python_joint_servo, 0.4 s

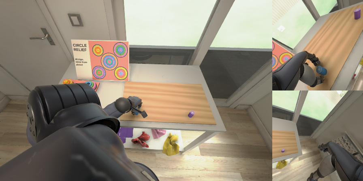R joints 91 35 -64 117 -115 105 -108, 499 -101 450, 0 0 -100, 100 0 0, 96, tips 15 -12 123, 21 106 124, 4 106 125, -13 107 122, -28 104 102. L joints -31 19 7 129 2 -65 31, 337 329 57, 0 0 -100, -93 -36 0, 41, tips 15 -19 124, 24 -74 126, 7 -75 125, -10 -40 66, -22 -40 59. Torso joints 807. Base. Head 49 52. Camera 99 57 711, 40 47 -79, 75 -66 0
right.servo_j([1.587, 0.602, -1.122, 2.043, -2.009, 1.839, -1.879])
right.gripper.move(0.096)
right.move_thumb(0.015, -0.012, 0.123)
right.move_index(0.021, 0.106, 0.124)
right.move_middle(0.004, 0.106, 0.125)
right.move_ring(-0.013, 0.107, 0.122)
right.move_little(-0.028, 0.104, 0.102)
left.servo_j([-0.547, 0.334, 0.116, 2.245, 0.028, -1.127, 0.543])
left.gripper.move(0.041)
left.move_thumb(0.015, -0.019, 0.124)
left.move_index(0.024, -0.074, 0.126)
left.move_middle(0.007, -0.075, 0.125)
left.move_ring(-0.010, -0.040, 0.066)
left.move_little(-0.022, -0.040, 0.059)
torso.move(0.807)
base.move(0.000, 0.000, 0.000)
head.move(0.856, 0.906)

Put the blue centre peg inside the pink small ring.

left.servo_j([-0.548, 0.333, 0.116, 2.245, 0.027, -1.125, 0.543])
left.gripper.move(0.030)
left.move_thumb(0.015, -0.023, 0.124)
left.move_index(0.024, -0.067, 0.126)
left.move_middle(0.007, -0.069, 0.125)
left.move_ring(-0.010, -0.041, 0.065)
